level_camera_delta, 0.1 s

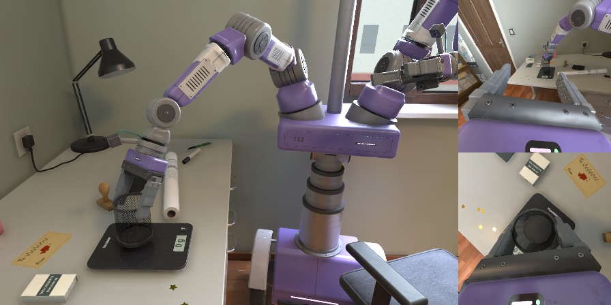R -222 395 642, -32 87 -38, -76 0 64, 78. L 375 120 766, -95 7 -32, -27 36 89, 94. Camera 518, 0 38 92, 100 0 0

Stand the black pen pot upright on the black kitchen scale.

R500509500500500500495 L500500500
